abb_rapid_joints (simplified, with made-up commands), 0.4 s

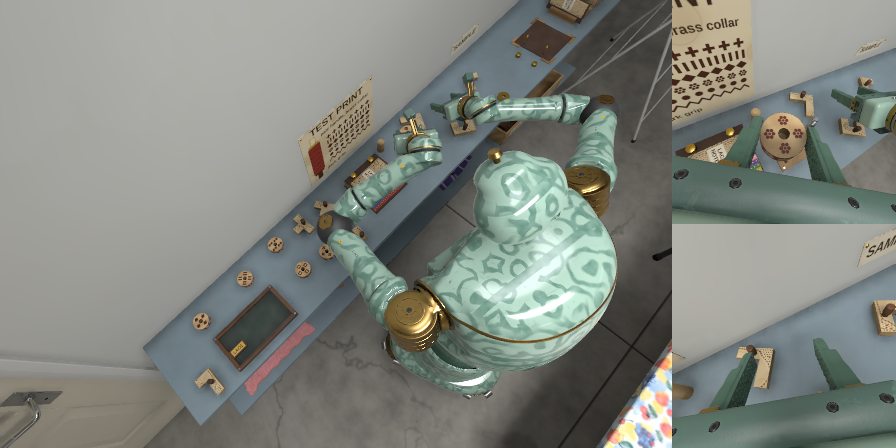R joints 69 65 -73 117 45 -73 -88, 589 -331 129, 79 -10 -61, -12 -99 0, 67. L joints 82 4 -71 108 66 -109 -84, 511 -109 235, 67 -36 -65, -48 -88 0, 48. Torso joints 280. Base. Camera 29 382 1182, 36 -15 -92, -57 -82 -9
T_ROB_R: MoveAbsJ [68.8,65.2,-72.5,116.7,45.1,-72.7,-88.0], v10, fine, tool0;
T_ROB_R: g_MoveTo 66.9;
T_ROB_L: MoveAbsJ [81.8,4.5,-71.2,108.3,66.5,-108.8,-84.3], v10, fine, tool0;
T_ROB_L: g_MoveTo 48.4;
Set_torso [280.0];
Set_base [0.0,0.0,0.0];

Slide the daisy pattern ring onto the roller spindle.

T_ROB_L: MoveAbsJ [83.4,-4.5,-72.8,95.6,62.3,-103.4,-87.7], v150, fine, tool0;
T_ROB_L: g_MoveTo 42.0;
Set_base [-0.1,-0.1,0.0];
